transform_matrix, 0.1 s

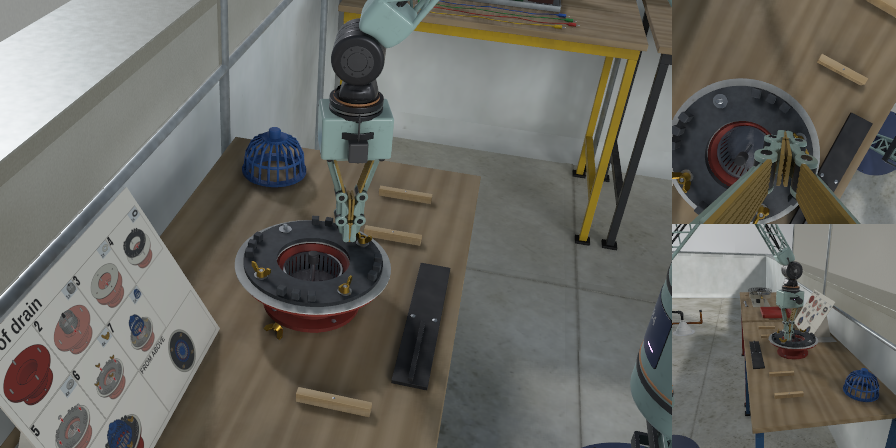R 729 87 131, -1 -1 -100, -95 -32 2, 0. Base. Camera 517 1266 931, 16 -82 -55, -97 -23 5
matrix: 0.324 -0.946 -0.013 0.729 -0.946 -0.324 -0.009 0.087 0.004 0.015 -1.000 0.131; gripper: 0.000
base: 0.000 0.000 0.000

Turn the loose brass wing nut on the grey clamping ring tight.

matrix: 0.240 -0.971 -0.005 0.721 -0.971 -0.240 -0.005 0.054 0.003 0.006 -1.000 0.130
